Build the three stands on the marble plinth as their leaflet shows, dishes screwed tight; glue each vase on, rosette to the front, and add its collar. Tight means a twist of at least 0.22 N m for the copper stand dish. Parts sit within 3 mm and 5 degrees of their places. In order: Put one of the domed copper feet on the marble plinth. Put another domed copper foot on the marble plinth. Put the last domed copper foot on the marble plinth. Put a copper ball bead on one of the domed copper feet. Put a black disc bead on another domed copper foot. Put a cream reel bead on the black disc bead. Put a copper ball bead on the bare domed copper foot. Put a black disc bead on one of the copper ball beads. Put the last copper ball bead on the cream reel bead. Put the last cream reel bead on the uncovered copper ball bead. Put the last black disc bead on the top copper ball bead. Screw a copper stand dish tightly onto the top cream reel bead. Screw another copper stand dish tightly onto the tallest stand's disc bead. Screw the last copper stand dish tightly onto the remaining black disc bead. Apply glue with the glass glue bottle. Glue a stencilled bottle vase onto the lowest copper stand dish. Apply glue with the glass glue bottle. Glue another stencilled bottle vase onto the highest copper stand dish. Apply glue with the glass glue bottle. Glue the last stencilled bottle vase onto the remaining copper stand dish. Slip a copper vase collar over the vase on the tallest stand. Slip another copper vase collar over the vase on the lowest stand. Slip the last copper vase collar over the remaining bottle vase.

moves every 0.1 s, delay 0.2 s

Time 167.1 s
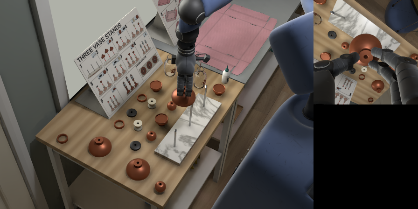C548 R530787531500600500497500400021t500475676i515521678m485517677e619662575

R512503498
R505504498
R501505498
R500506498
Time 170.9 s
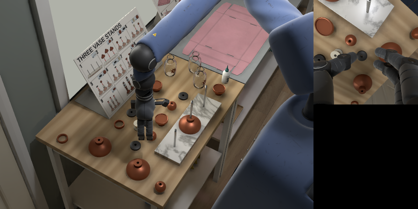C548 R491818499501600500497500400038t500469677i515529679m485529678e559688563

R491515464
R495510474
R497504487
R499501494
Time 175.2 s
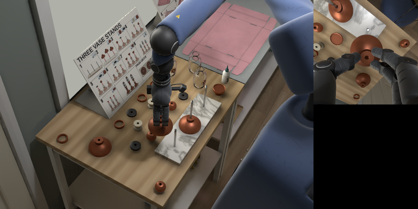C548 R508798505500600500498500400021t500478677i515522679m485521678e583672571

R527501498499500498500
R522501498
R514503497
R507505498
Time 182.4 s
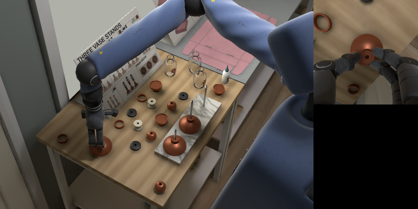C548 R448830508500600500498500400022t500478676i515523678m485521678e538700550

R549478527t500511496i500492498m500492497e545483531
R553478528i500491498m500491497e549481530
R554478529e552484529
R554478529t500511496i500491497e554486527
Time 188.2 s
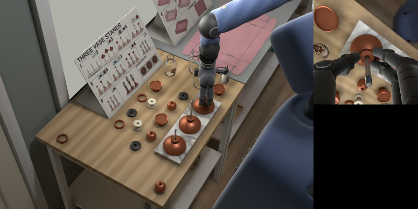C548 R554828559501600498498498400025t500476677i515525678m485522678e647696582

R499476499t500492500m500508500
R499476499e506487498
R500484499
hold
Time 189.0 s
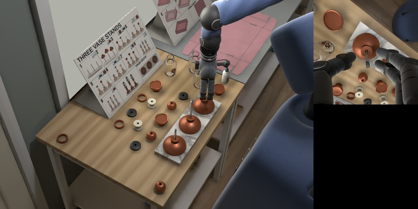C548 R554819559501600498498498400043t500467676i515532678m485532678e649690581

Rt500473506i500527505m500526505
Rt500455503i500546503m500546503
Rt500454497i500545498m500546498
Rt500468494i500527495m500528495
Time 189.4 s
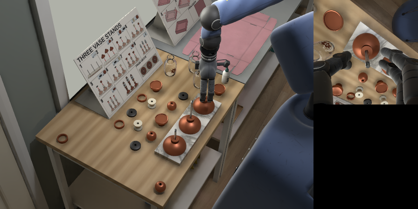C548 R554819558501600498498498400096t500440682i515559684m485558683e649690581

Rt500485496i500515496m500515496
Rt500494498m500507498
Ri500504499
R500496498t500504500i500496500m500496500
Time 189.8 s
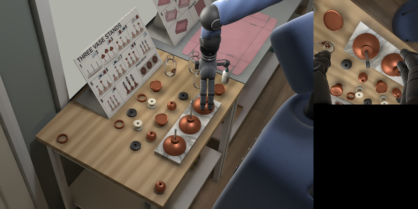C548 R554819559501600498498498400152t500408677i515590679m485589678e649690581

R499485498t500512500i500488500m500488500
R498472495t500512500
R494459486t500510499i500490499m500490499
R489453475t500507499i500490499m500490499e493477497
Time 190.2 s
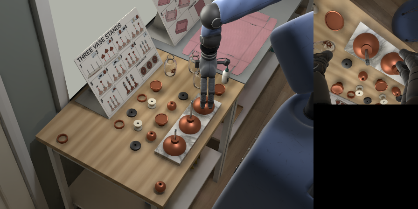C548 R553813558501600498498498400138t500419677i515579679m485579679e650688580

R482457462t500506500i500489500m500489500e480474498
R477466452t500506500i500489500m500488500e468477499
R474473446t500507500i500488500m500488500e459480499
R473478445t500508500i500489500m500488500e455482498
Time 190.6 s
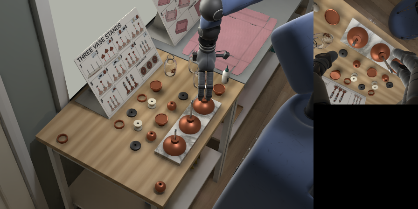C548 R548798547500600499498499400119t500426677i515568678m485568678e646680579

R473485443500500500500t500508500i500488500m500488500e450486497
R473491441t500508500i500488500m500488500e445491496
R473498440t500509500i500488496m500488494e440496494
R473505441t500509500i500488490m500488489e438501492
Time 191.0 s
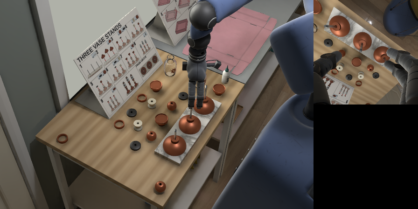C548 R537790524501600500498500400095t500436677i515554678m485553678e626671578

R473514442t500510500i500487483m500487484e435508490
R474519444t500509499i500493489m500496492e434515487
R475525446t500511492i500497493m500497494e436520486
R476530448500500501500t500512487i500499497m500498497e436525483
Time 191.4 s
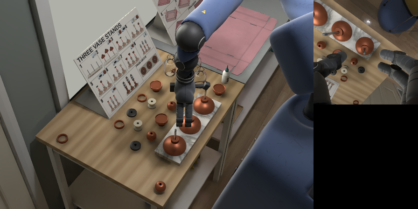C548 R524795497501600500498500400063t500449677i515535663m485535663e589671572

R478534450t500512484m500498497e438530481
R479538452t500507497i500497499m500498499e441535478
R479540455t500498503i500499500m500500499e446538477
R480542457t500500498e451540477
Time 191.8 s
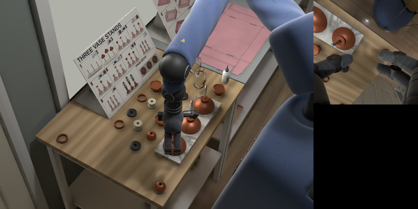C548 R516807479501600500497500400048t500463662i515534660m485533660e567679566

R483542462t500501497i500499499m500499499e459541478
R486541469t500504497i500497499m500497499e468539481
R491534480t500501497i500501500m500501501
R496524490
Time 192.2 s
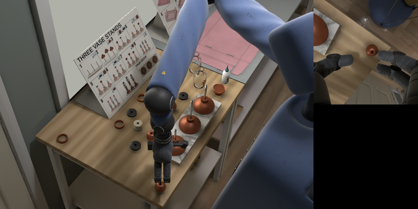C548 R507827461501600500497500400045t500464662i515532659m485532659e541698553

R499513496m500502501
hold
hold
hold
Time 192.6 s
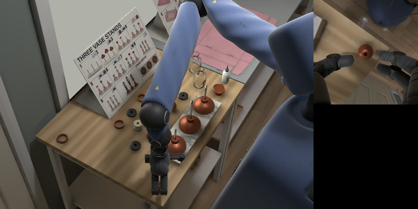C548 R506834459501600499497500400046t500465659i515533660m485534660e538705551

hold
hold
hold
R500500499
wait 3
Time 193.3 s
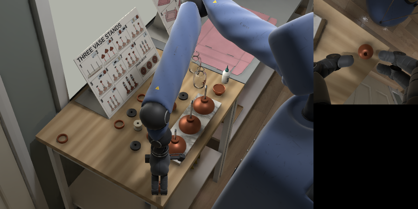C548 R506834459501600499498499400046t500465659i515533660m485534660e539705551

R500508499
R500517499
R501522499501499501500
R501521500
R501517499
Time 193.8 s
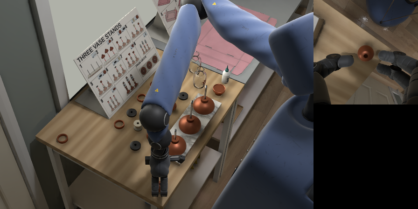C548 R506839459501600499498499400046t500465659i515533660m485534660e538710551

R500511499500500500500e501507501
R500505499
hold
hold
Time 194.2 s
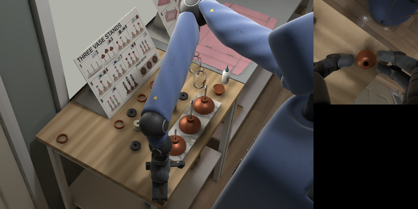C548 R506846459500600500498500400046t500465659i515533660m485534660e538713550

hold
Rt500504500i500495500m500495500
hold
Rt500504500i500495500m500495500
Rt500505500i500495500m500495500
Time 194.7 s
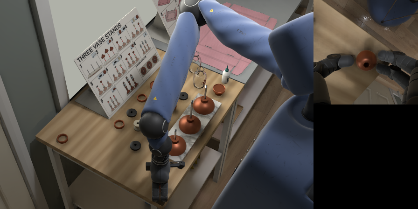C548 R506846459500600500498500400042t500467659i515531660m485531660e538713550

Ri500495500m500495500
Rt500499500i500501500m500495500
Rt500499500i500499500m500499500
Rt500502498i500498499m500499499
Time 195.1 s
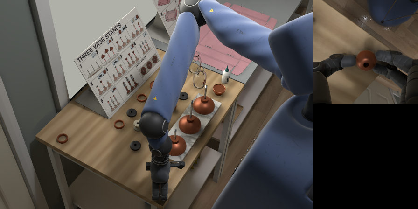C548 R506846459500600500498500400034t500470659i515528660m485525661e538713550

Rt500505497i500496498m500498498
Rt500505498i500496499
R500494500i500496499m500497499
R501484502
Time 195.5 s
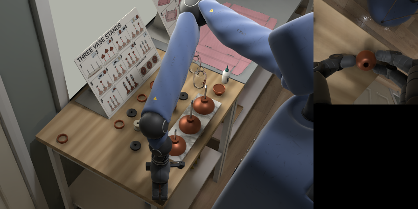C548 R506846459500600500498500400033t500470658i515527660m485525660e538713550

R502473512t500504499i500495499m500496499
R504467527
R507464540t500505499
R508462548t500506498i500495498m500496499e550463532
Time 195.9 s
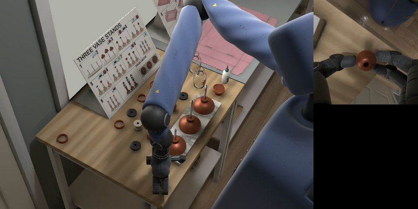C548 R507839463500600500498500400032t500470658i515527660m485525660e540709552

R508461550i500494498e552462528
R507460550e554463525
R508462547e554468522
R507465545
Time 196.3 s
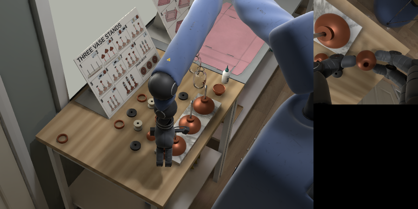C548 R510821486499600500499500400032t500471658i515526660m485524660e565690567

R506475538
R504487528
R502495516
R500499506
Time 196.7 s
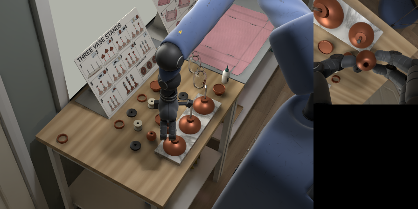C548 R513810503499600500499500400032t500471658i515526660m485524660e582682573

hold
R500499498
hold
hold
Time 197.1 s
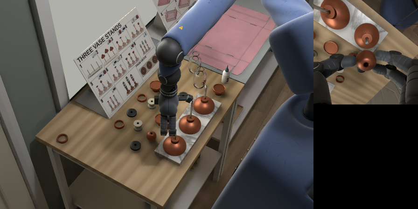C548 R513810505500600500499500400032t500471658i515526660m485524660e584682573

R502499498
R509501498500500499500
R517502498499500498500
R517503498499500498500
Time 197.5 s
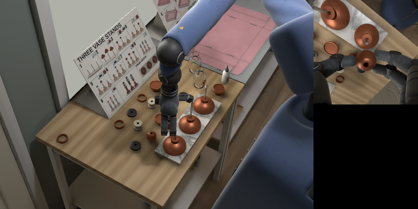C548 R515811505500600500498500400032t500471658i515526660m485524660e584682573

R513503498499500498500
R506504498
R502504499
R500505499
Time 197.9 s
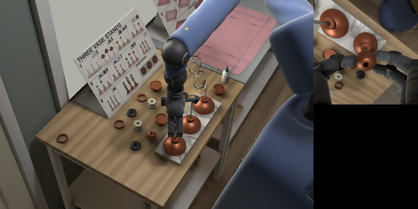C548 R520812504503600498499498400032t500471658i515526660m485524660e587684575

R500507498
R500514498
R500522498
R500525499
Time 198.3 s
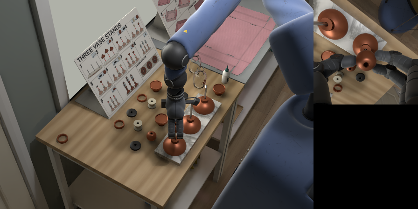C548 R521815504503600498499498400032t500471658i515526660m485524660e587685575

R500524499
R500518498
R500511498
hold
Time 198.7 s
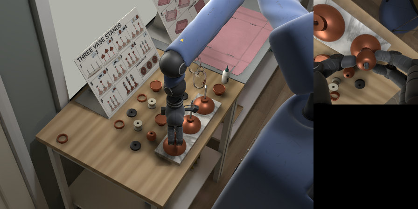C548 R521826504503600498499498400032t500471658i515526660m485524660e585693576

hold
Rt500504499i500496499
Rt500502500i500498500m500499500
R500498499t500499500i500501500m500501500
R499497499t500498500i500502500m500502500
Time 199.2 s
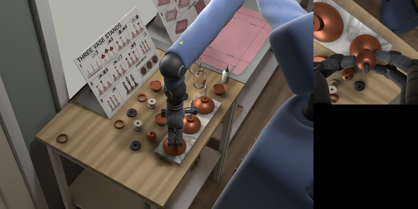C548 R521828504503600498499498400032t500471658i515526660m485524660e585696576

R493495499500499500500t500497500i500503500m500503500
R485494500500496500500t500496501i500504500m500504500
R470503501500492501500t500494502i500507500m500508500
R456514503500489501500t500497500i500507499e471507490
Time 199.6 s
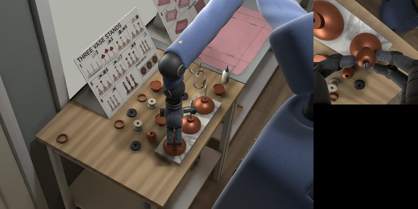C548 R518826505503600498501498400039t500467659i515530661m485528660e583695575

R448522504500487501500i500504499
R445522504500486501500t500500499i500501500
R449522503500487502500i500499500
R455518504501489502500
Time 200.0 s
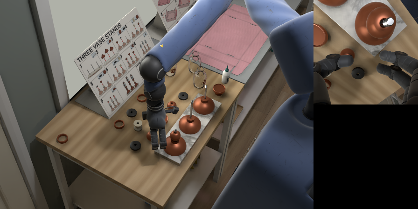C548 R497834507503600498519498402048t500464659i515536660m485534660e568699570

R466514502501491502500i500499500
R476509501500494502500e487505493
R488504500500497502500
hold
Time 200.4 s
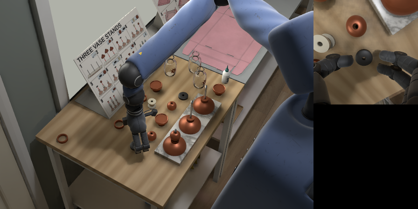C548 R483840508502600498531498405048t500464659i515535660m485534660e560703565

hold
hold
R500508499
R501516499
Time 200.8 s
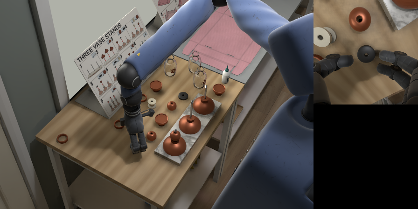C548 R481841508500600498532498405048t500464659i515535660m485534660e558703564

R501516499
R500511499
R500505498501499500500
R501501498
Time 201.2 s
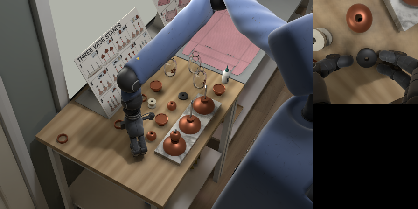C548 R481847509500600498532498405048t500464659i515535660m485534660e557708564

hold
hold
Rt500504500i500495500m500496500
Rm500495500
Ri500495500m500495500
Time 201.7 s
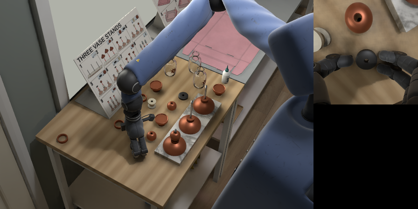C548 R482848509500600499533499406048t500464659i515535660m485534660e557708564

R500499499t500506500i500495500m500495500
Ri500495500m500495500
Rt500499500i500499500m500495500
Rt500501499i500498499m500498499
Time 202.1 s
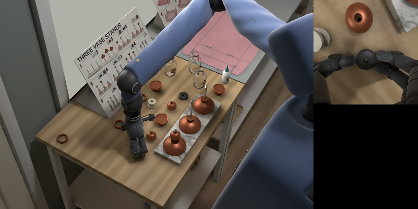C548 R482848509500600499533499406036t500470659i515529660m485528660e557708564

Rt500505497i500496498m500497498
Rt500508497i500495498m500496498
Ri500495498m500495498
R500497499t500507498i500494498m500494498
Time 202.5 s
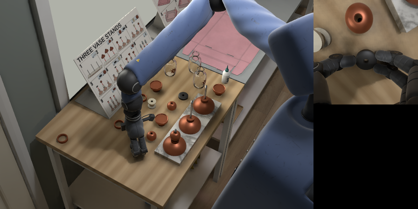C548 R482848509500600499533499406035t500470658i515528660m485527660e557708564

R500488499i500493498
R501475499
R506461501t500507497m500494498e511474505
R514451504e519466508
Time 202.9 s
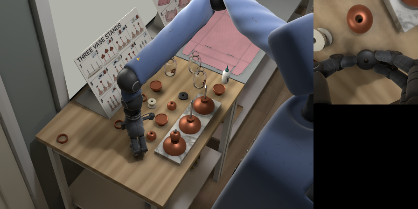C548 R482843509500600499533499406034t500470658i515527660m485527660e558705565

R526448510e533464514
R537453515e543469517
R547460519e552474519
R552466521e558476519
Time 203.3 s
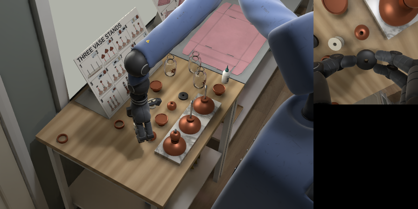C548 R492823513500600499533500406034t500470658i515527660m485527660e571690570

R554470521e561479517
R553470521e564480515
R551471519e562482511
R546474517e557486508
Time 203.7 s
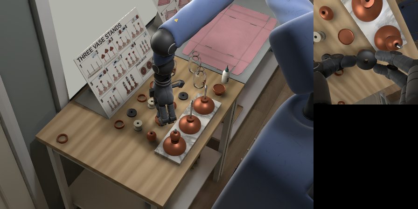C548 R514810522499600499533500406034t500470658i515527660m485527660e596680577

R535480513e545491505
R524486509e532494503
R512493504e517499502
Re506500501
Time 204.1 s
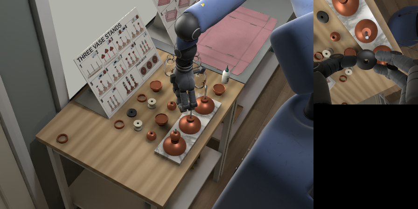C548 R529802528499600499533499406034t500470658i515527660m485527660e615675579

R500499499
hold
hold
hold
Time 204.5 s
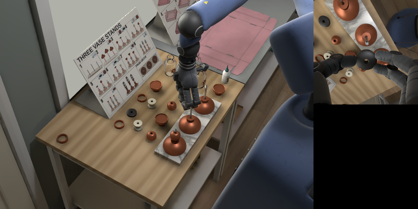C548 R530801529500600499533499406034t500470658i515527660m485527660e616675578

hold
R500499498
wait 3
R505499500
R514501503
R519502505501500499500
